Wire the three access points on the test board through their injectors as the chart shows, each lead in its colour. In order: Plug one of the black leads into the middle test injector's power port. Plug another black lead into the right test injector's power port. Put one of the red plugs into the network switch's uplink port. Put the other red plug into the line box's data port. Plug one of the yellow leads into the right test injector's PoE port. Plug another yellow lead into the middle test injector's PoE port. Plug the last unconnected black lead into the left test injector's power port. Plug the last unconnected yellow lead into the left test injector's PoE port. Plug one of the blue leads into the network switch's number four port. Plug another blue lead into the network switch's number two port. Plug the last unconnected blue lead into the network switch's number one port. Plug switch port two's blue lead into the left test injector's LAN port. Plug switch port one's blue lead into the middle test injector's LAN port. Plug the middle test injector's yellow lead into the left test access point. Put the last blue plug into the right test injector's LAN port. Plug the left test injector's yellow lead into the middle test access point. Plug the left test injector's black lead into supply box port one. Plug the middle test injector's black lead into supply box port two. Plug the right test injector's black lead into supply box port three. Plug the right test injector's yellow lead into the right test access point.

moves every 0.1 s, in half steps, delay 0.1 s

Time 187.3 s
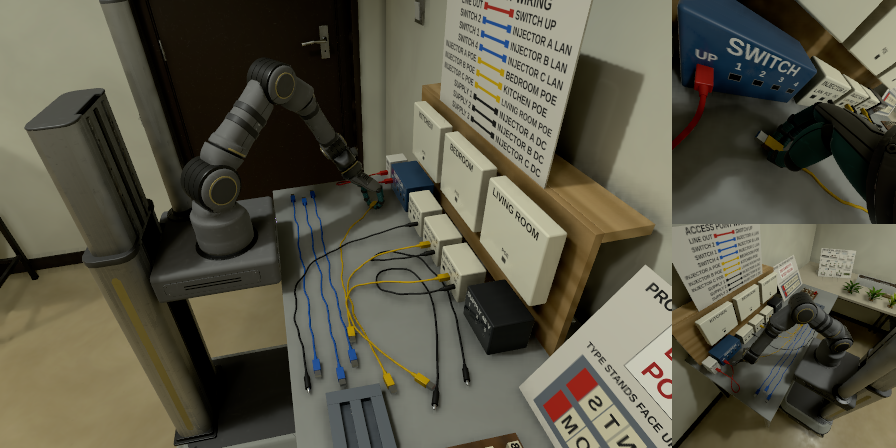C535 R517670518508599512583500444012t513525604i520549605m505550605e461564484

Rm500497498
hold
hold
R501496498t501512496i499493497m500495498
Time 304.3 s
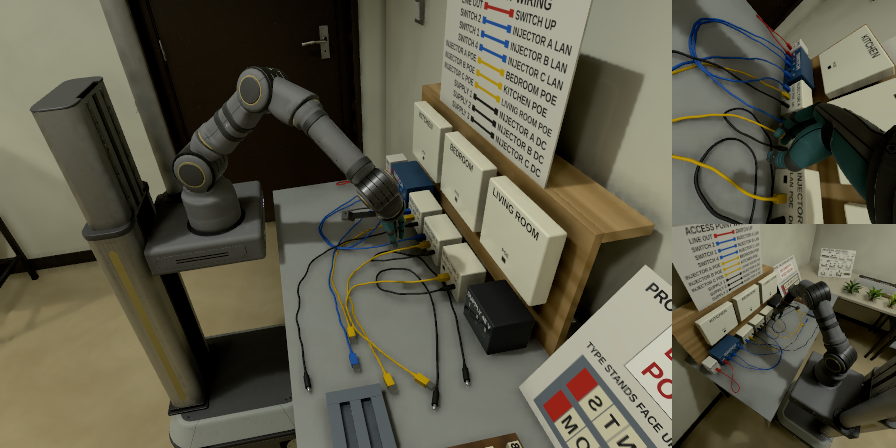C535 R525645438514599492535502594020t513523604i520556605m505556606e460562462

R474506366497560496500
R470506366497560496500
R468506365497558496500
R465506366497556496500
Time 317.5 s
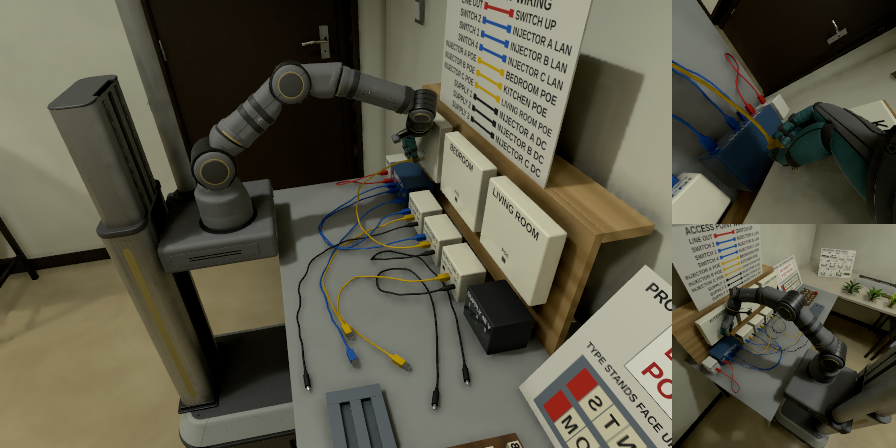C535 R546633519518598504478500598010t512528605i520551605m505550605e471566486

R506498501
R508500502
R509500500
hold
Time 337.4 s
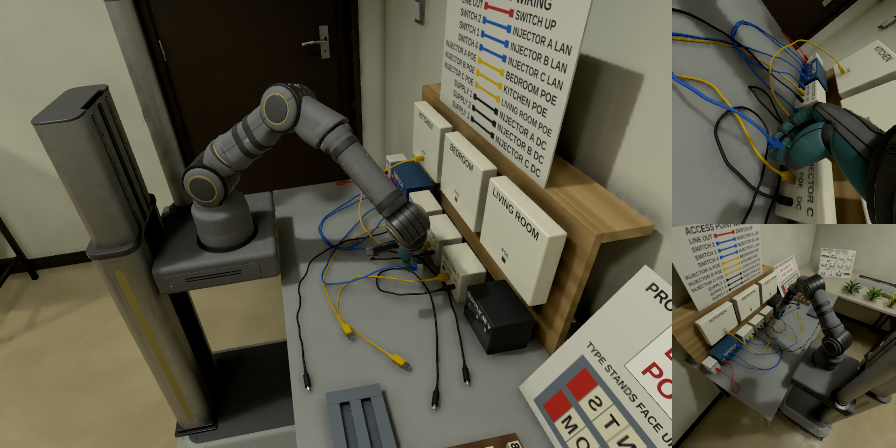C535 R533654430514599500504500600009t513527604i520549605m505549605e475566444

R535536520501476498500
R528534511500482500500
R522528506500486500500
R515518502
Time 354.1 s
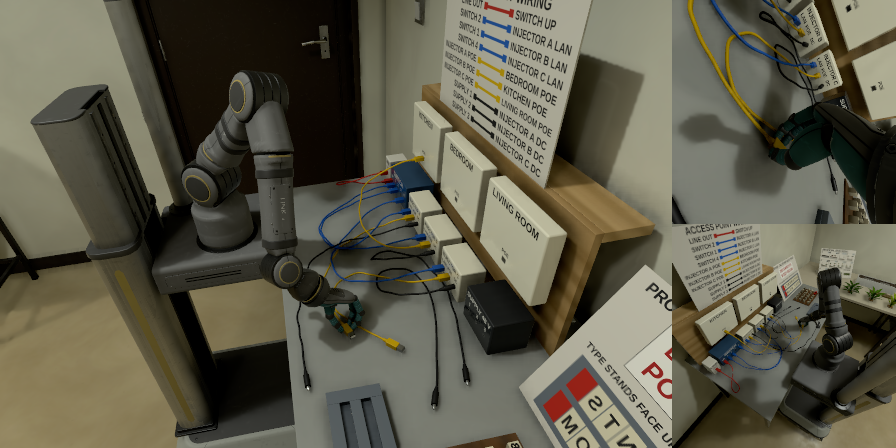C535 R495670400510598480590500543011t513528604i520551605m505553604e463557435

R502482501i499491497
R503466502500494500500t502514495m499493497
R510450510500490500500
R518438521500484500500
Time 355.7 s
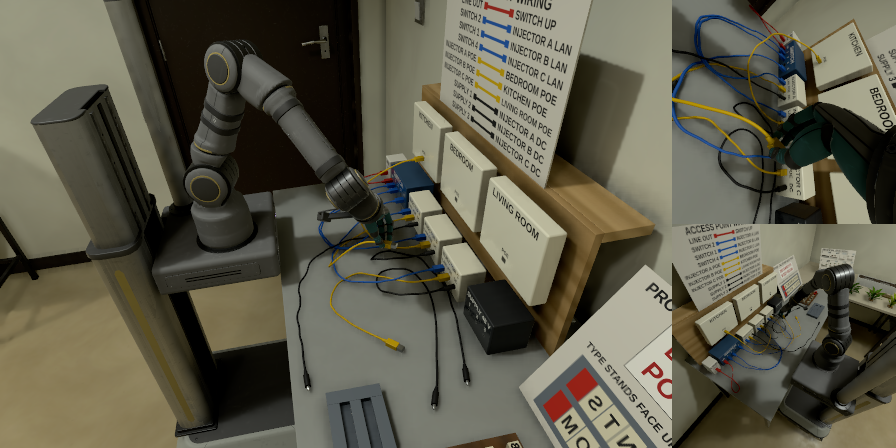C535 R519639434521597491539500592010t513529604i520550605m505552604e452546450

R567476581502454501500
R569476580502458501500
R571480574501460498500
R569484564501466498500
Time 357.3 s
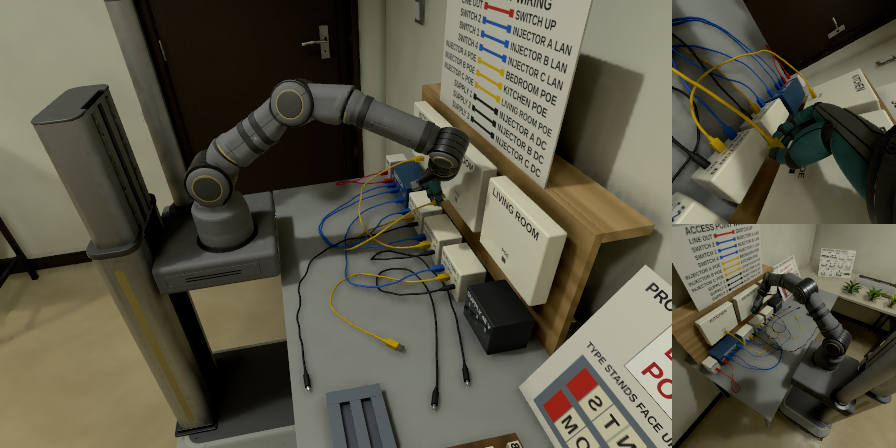C535 R552633461522598504483500598010t513529604i520550605m505552605e477566455

hold
hold
hold
R499500497
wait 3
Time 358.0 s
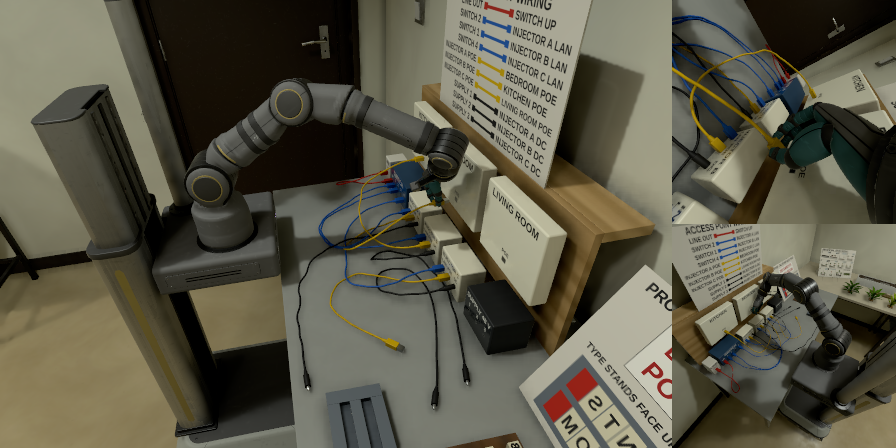C535 R552633461522597504483500598010t513529604i520550605m505552605e477566455

R500498500499500502500t502513495m500495498
R504498500498504503500t502511496i498492497m500496498
R508498502500508504500t501510497i499493498m500497499
R511498501502510505500t501509497i499494498
R511498501502510505500t501508498m500498499
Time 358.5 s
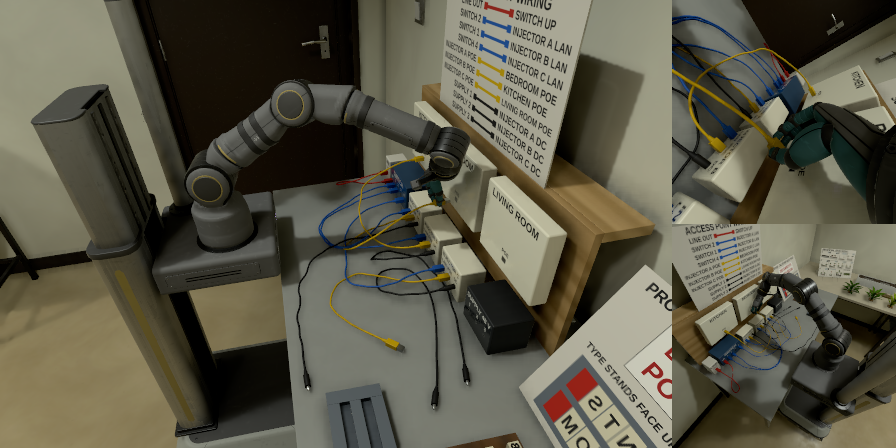C535 R553633461520598503485500599010t513528604i520550605m506552605e477567455

R511498501500506504500t501507498m500498499
R511500501
R512498502i499495499
R511498501t501507498m500499500
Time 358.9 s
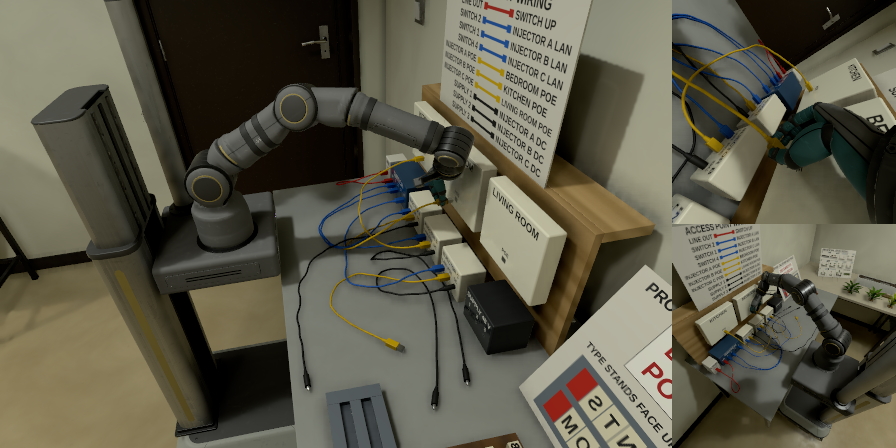C535 R555633462518598502489500599011t513528604i520550605m506552605e478569455

R511498501i499495498
R508500502
R506500501
R506500501t501506498
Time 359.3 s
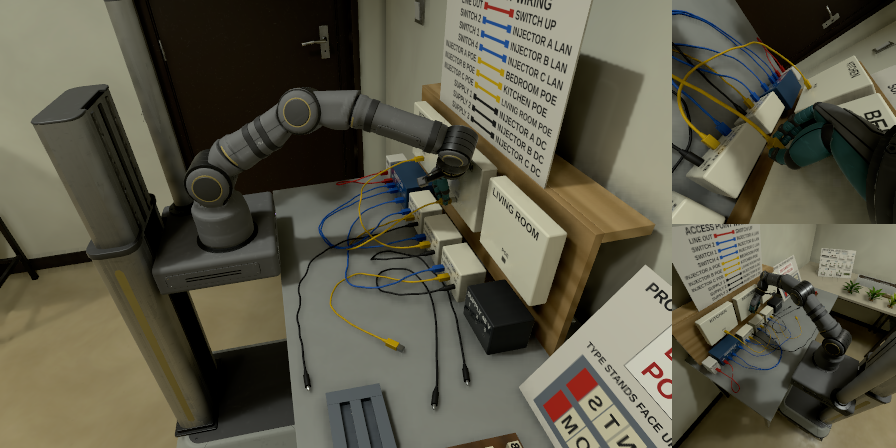C535 R556633462518598502489500599011t513528604i520550605m506552605e480571454

R507500499
R509500500
R509500500
R500498500
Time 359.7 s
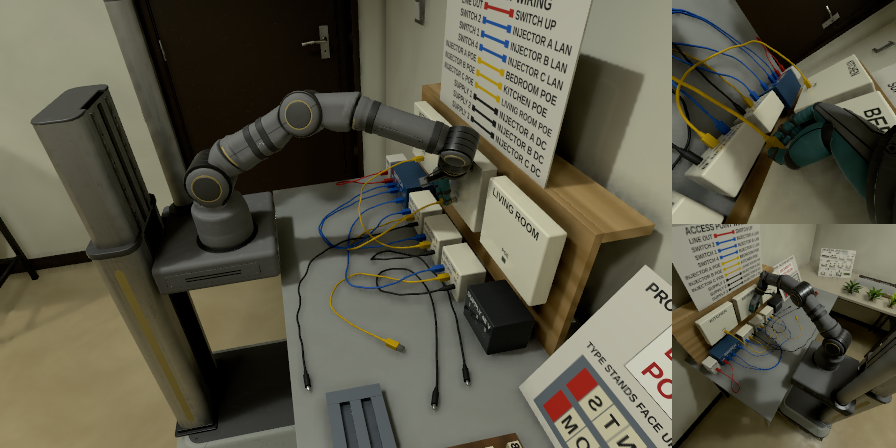C535 R557633462518598502489500599011t515528604i520550605m506553605e480572454

hold
hold
R498500499
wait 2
Rt499506498i500496499m499497499
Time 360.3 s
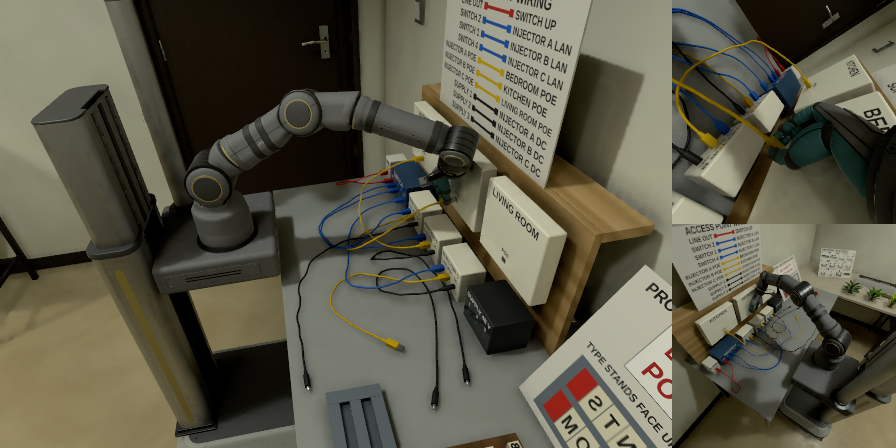C535 R557633462518598502489500599011t514528604i520550605m506553605e480572454

R500500500501500498500t500515495i499492498m499493497
R499500497500500496500t502528487i497485494m499486493
R499500497500500491500t505538477i496479490m499481490
R499498497501500489500
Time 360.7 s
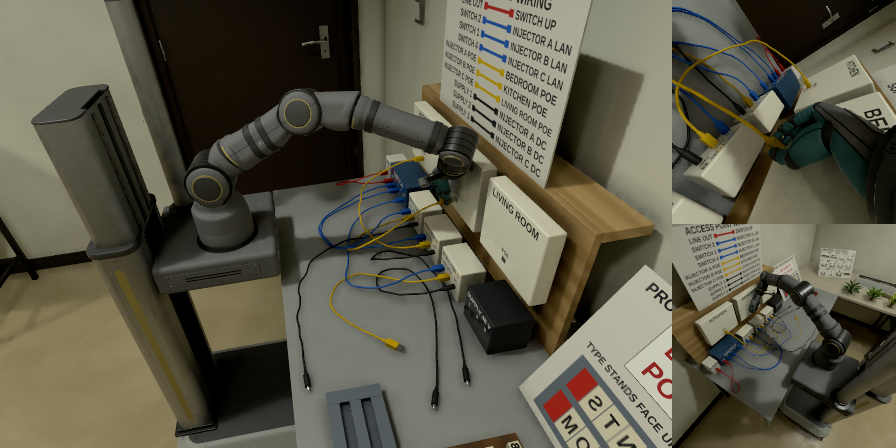C535 R557633462519598503489500599009t513529604i519550605m505552605e480571454

R498498499503500490500t505537477i497478489
hold
R501500498m500482490
R504498497
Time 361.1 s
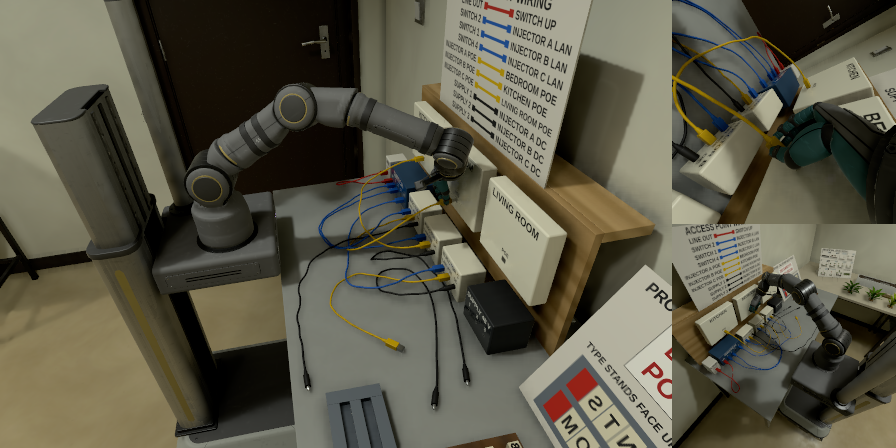C535 R557633462525597504489499599008t514530603i520550605m504551605e478568454

R505500498
R507498499
R510498499
R511498497
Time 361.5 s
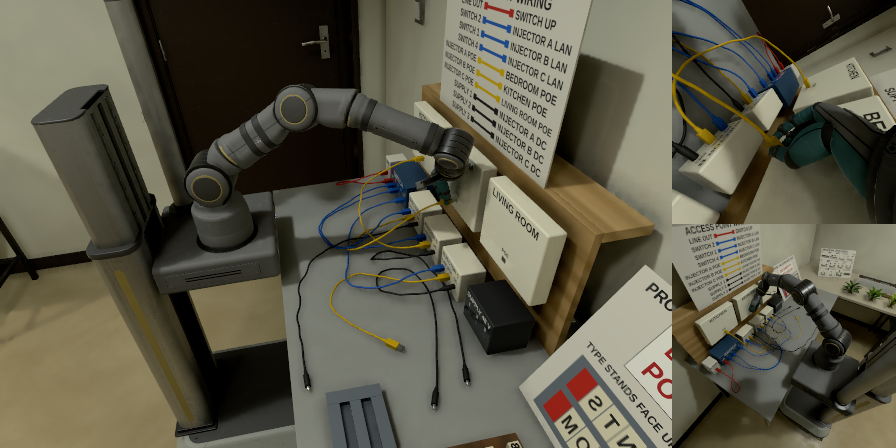C535 R557633462525597504489499599008t514530603i520550605m503551604e479569454

R511500497
hold
Rt502536477i495477488m501482490
hold
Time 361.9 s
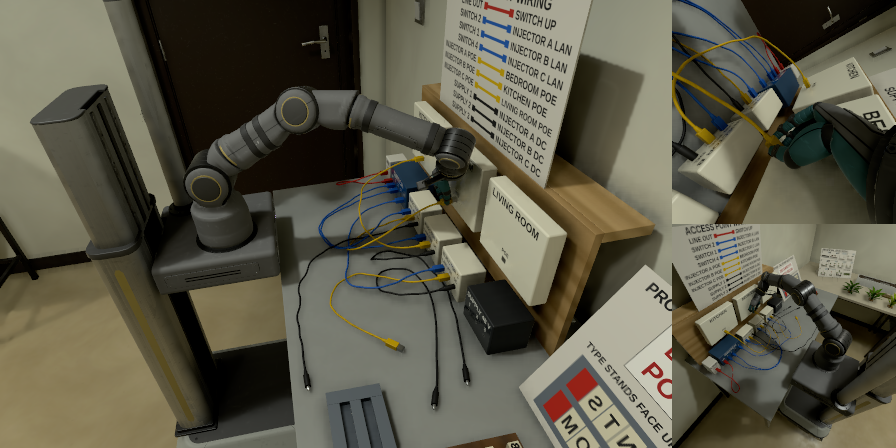C535 R558633462524597504488499599008t515530603i520550605m503551604e479570454

hold
hold
hold
hold
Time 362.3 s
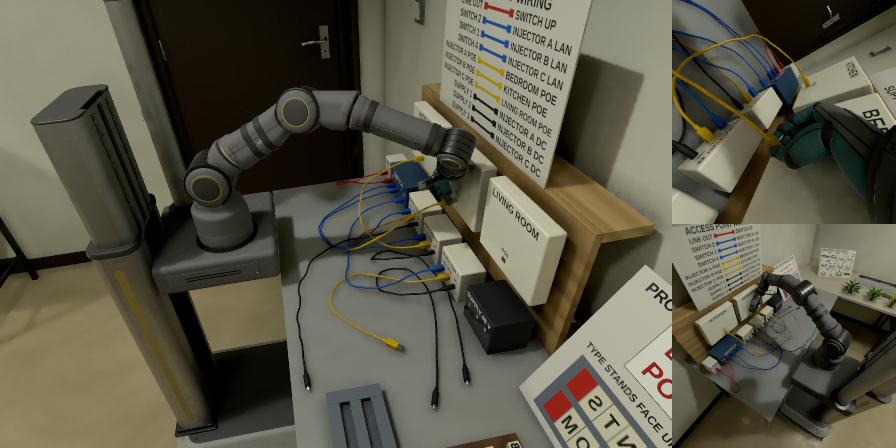C535 R558633462524597504488499599008t515530603i521549605m507551605e479570454

R507498499
R510498499
R514498499
R514498499
R517500498
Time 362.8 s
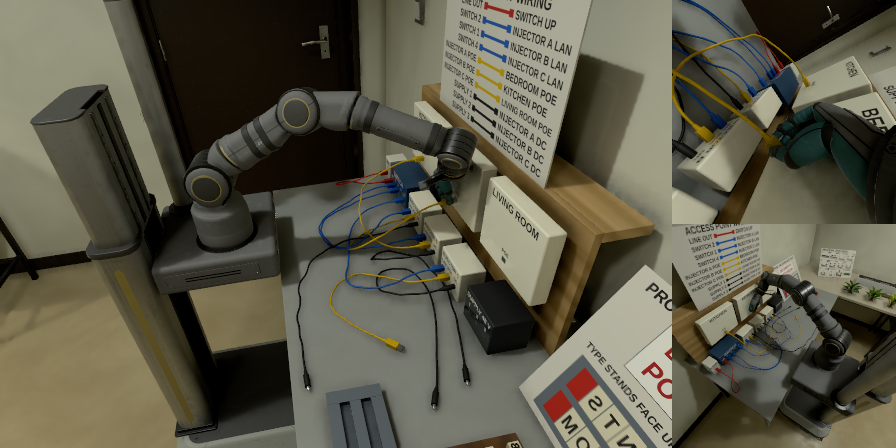C535 R559633462524597504488499599008t514530603i521549605m507551605e480571454

R515500497
R517500498
R519500499
R520502497
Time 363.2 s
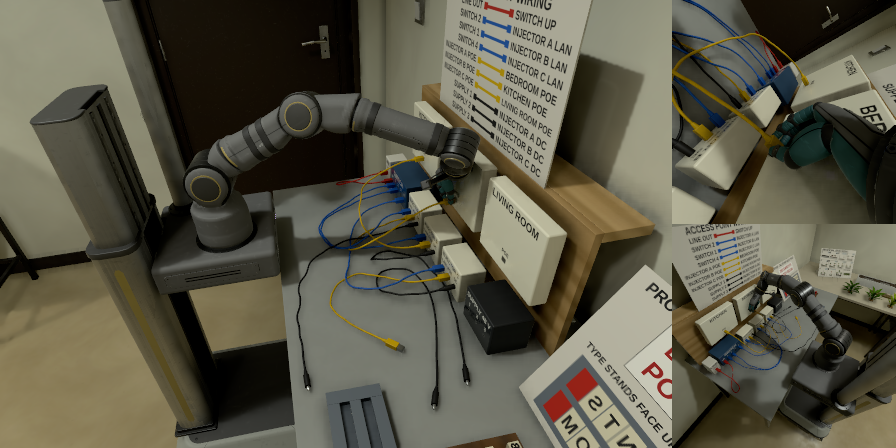C535 R560633462524597504488499599008t514530603i521549605m507551605e481573453

R523502497t504537476i494479490m497481489
hold
hold
hold
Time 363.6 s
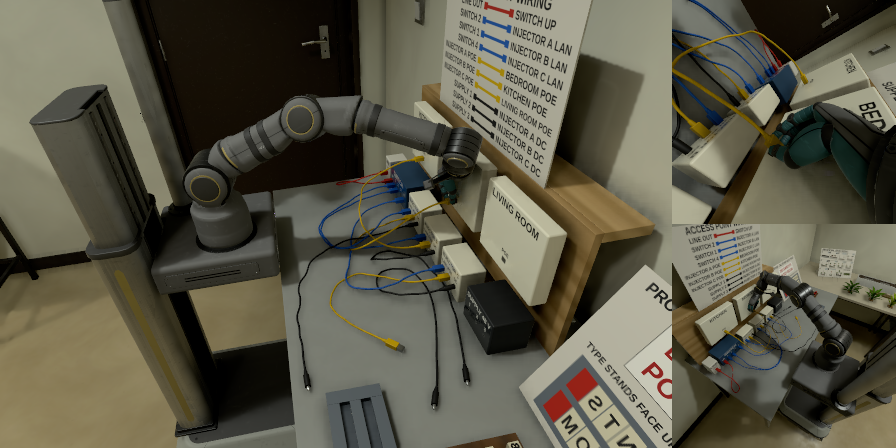C535 R561633462524597504488499599008t515530603i522550605m507552605e482574453

R511502497
R504502497
R499502497
R495502497
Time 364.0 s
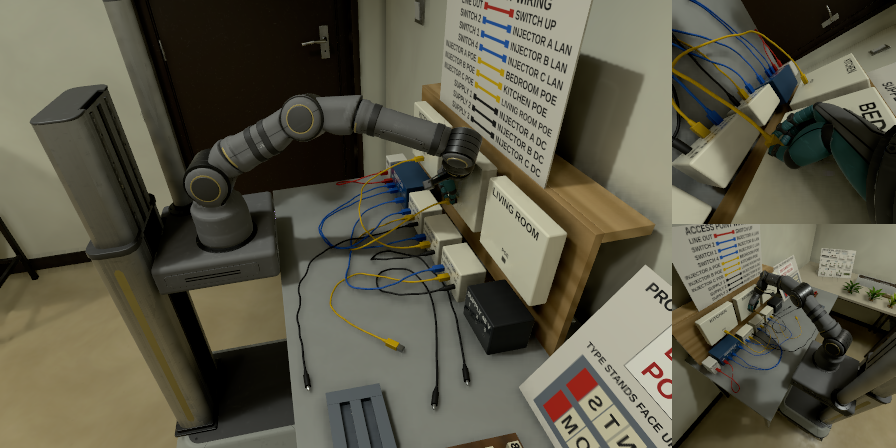C535 R561633462525597504488499599008t515530603i522550605m507552605e481574453

hold
hold
R499500497
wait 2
Rt502521491i497489496m499490495
Rt500501500i500499500m500499500
Rt500499500i500501500m500501500
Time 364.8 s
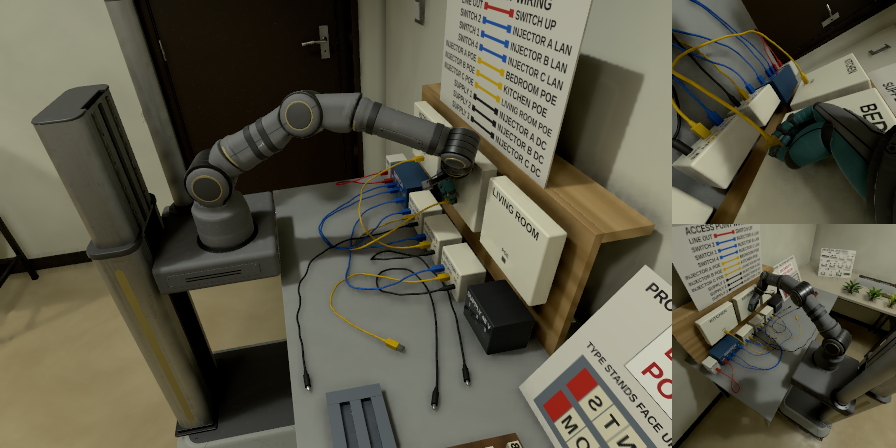C535 R560633462525597504489499599009t514529603i522550605m506552605e480572453

Rt500499500i500502500m500502500
Rt500499499i500502499m500502499
Rt500498500i500502500m500502500
Rt500497500i500503500m500503500
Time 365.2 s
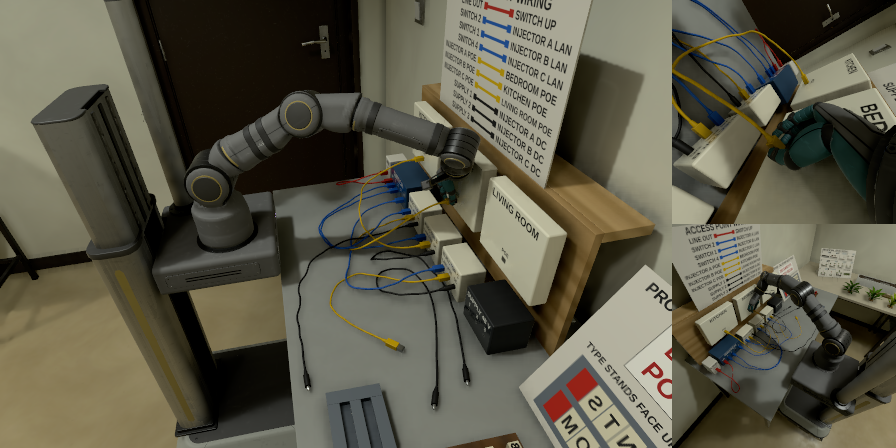C535 R560633462525597504489499599014t514527603i522553605m506555605e480572454

hold
Rt500498500i500502500m500501500
Ri499501500m499498500
Rt499499501i498500500m499498500
Rt499499501
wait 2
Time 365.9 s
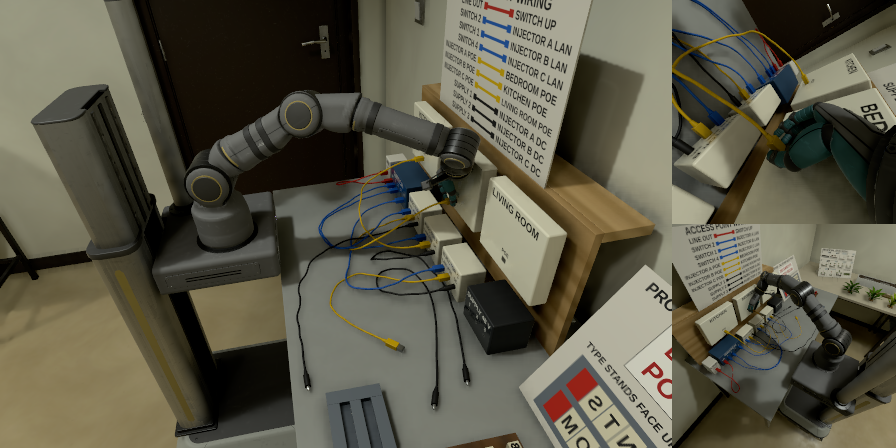C535 R560633462525597504489499599019t513524604i520555605m505555605e480572453

R497498498
R490494497
R478486494
R467480493
R450474490
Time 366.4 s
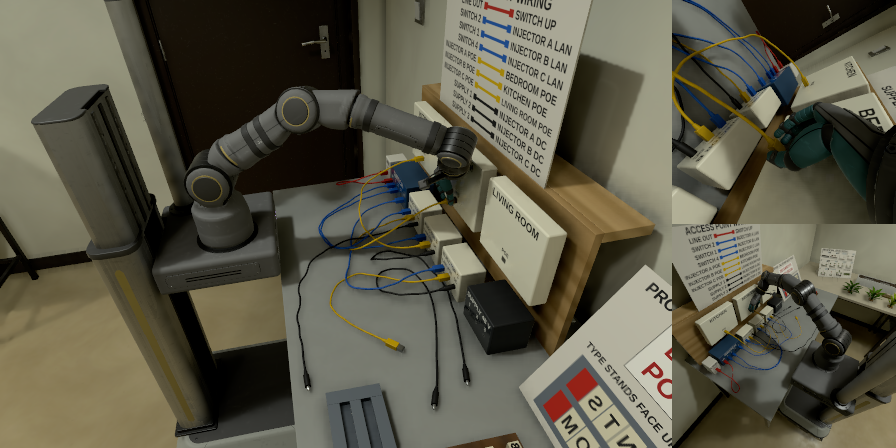C535 R558631461525597504489499599019t513524604i520555605m505555605e479570454

R436470487
R417470485
R403472480
R401476481
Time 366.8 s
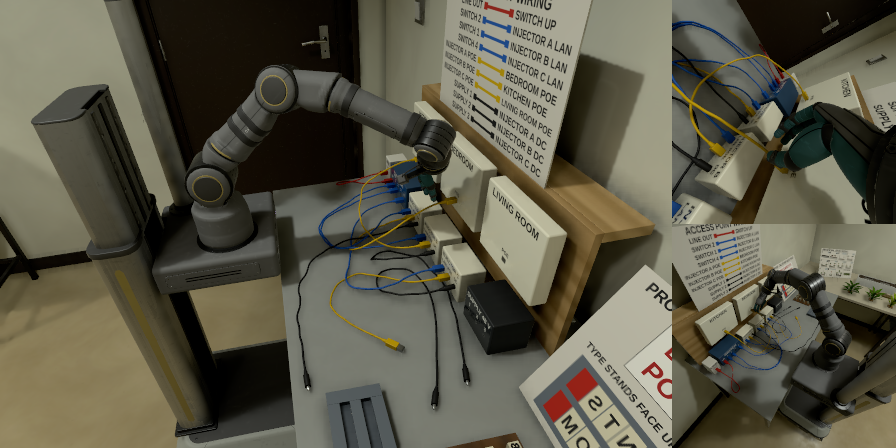C535 R546626459525597504489499599019t513524604i520555605m505555605e471559455

R407480482
R432486487499500502500
R455492491
R480496495
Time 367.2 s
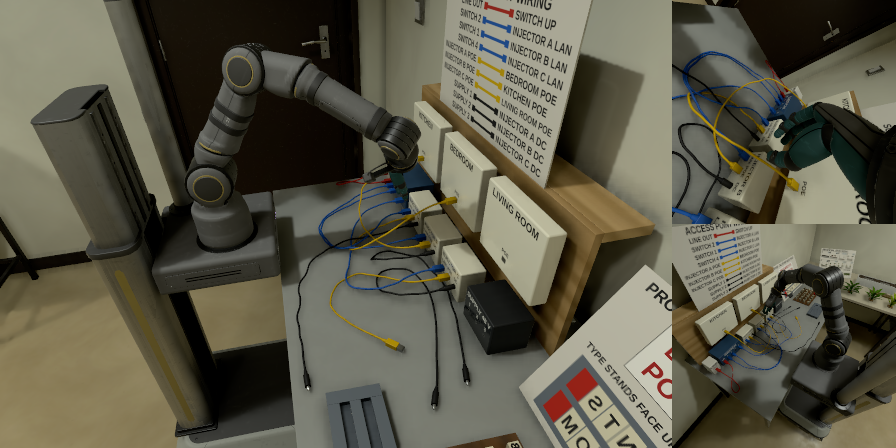C535 R530623456526597503489499599019t513524604i520555605m505555605e457549455

hold
hold
hold
Rt500499500i500502500
Rt500492502i499510502m499493495
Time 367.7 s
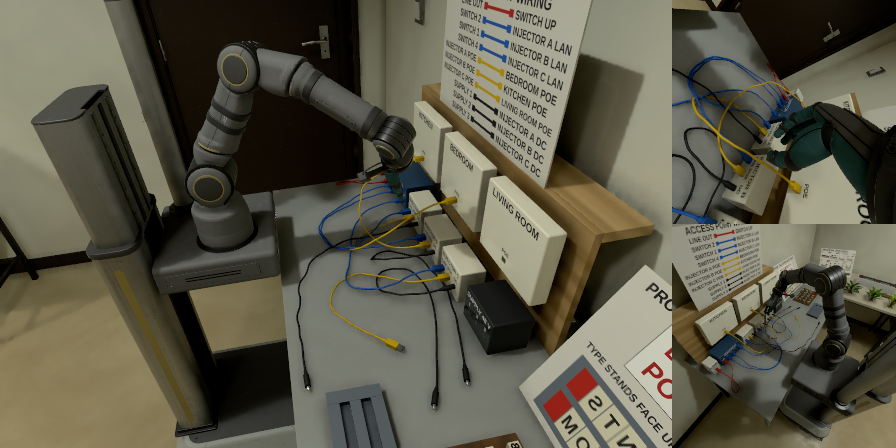C535 R528623456525597503489499599019t513524604i520555605m505555605e455548455

Rt499480502i497522502m499482480
Rt500471499i496528499m500481466
Rt500474497i494523496m501490469
Ri495513496m501499479
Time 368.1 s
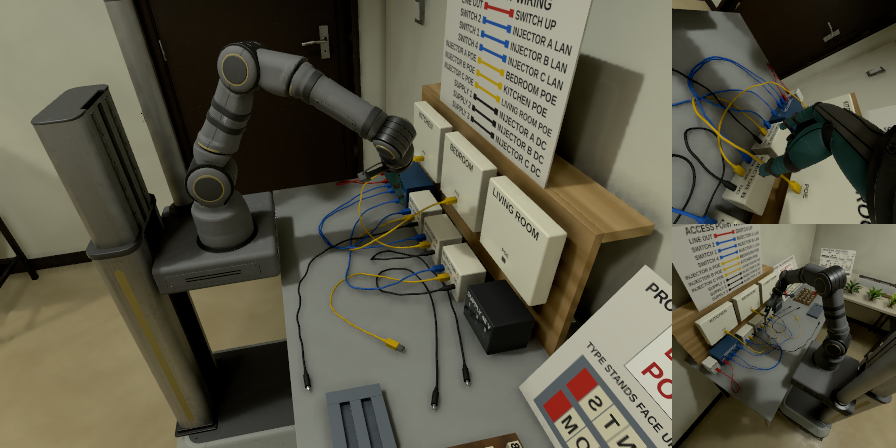C535 R528623456525597503489499599044t512502606i517580607m504536579e455548455

Rm500500489
Rm500500494
hold
hold
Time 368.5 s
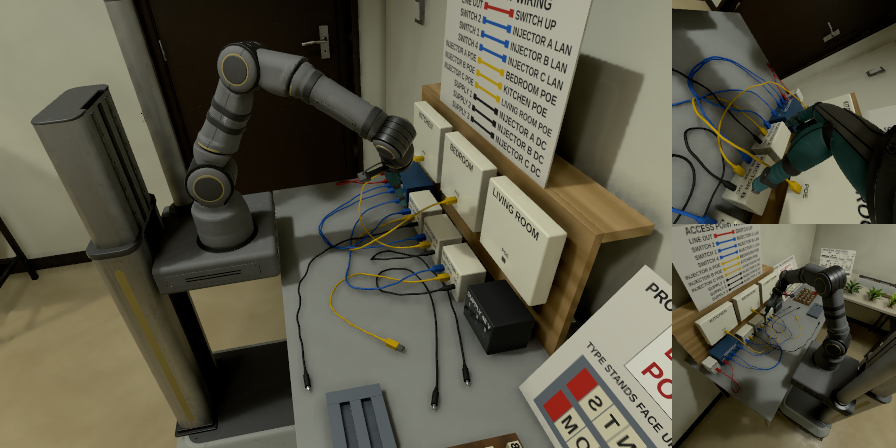C535 R529623456525597503489499599059t512490603i513587605m505537563e455548455

hold
R492498509t500508501i500495501
R485496519t501511497i500489495
R476494530t500514491i500488491
R475492532t500512487i500491488
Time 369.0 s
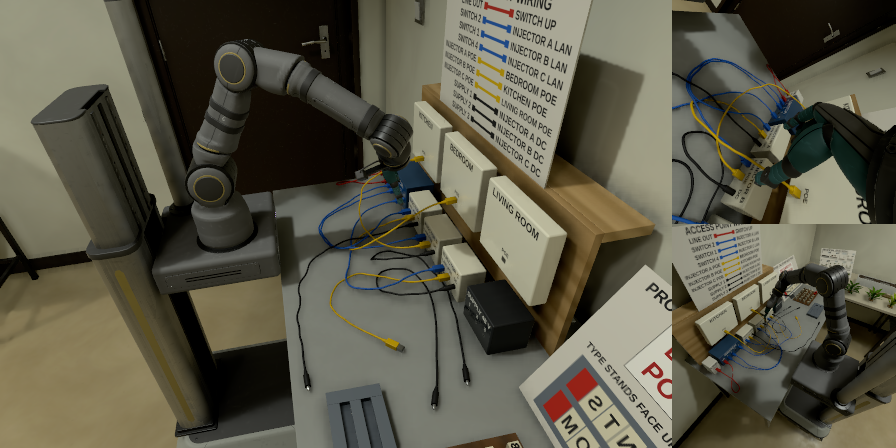C535 R527623458525597503489499599045t513499603i513577605m505537562e454547455

R482494524t500510489i500492489
Rt500511494i500490494
Rt501510497i501490497
Rt501510499i501491499
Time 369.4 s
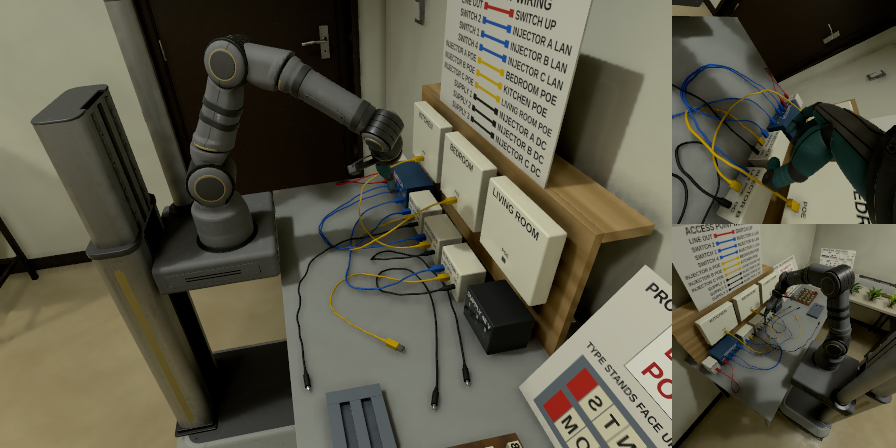C535 R524622462525597503489500599025t513513591i513565592m505537562e449545456

Rt501510500
Ri501495500
Ri501495500
Rt500496499i501495499
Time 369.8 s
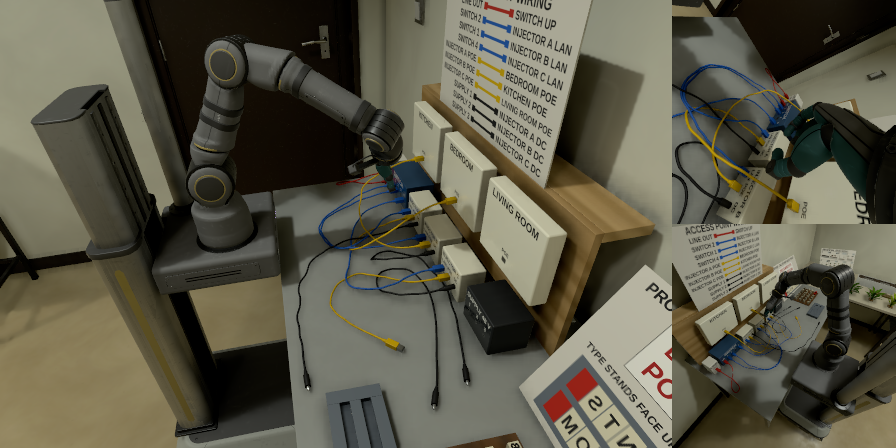C535 R524622462525597503489499599011t514524591i514557591m505537562e450545456

Rt500493499i500499500 B499498500
Rt500500499i500499500 B498492500
Rt500503500 B497484500
B495475499
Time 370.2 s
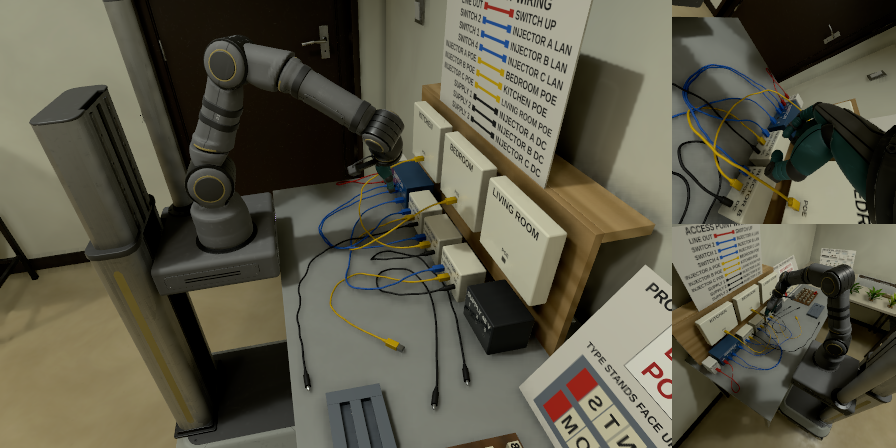C535 R524622460525597503489500599012t514521590i515555591m505537562e449545455

Rt500502500i500498500 B493468499
Rt501509496i502490495m500500498 B491461499
Rt501501500i500500501m500501500 B490454500
Rt500499501i499503501m500500501 B488448499
